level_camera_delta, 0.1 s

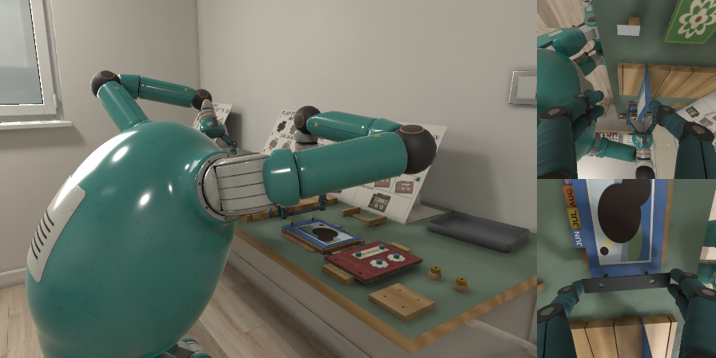R 93 320 984, -3 100 0, -85 -3 -53, 116, tips 0 -67 146, 12 67 147, -12 66 147. L -149 230 1218, 34 77 -54, 85 0 53, 62, tips 0 40 146, 12 -39 147, -12 -39 147. Base. Camera 378, 0 24 97, 100 0 0

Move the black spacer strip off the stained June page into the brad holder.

R507485483500500500485t500504501i500496501m500498500 L500500500500500500501t500500500i500500500m500500500 B500500500
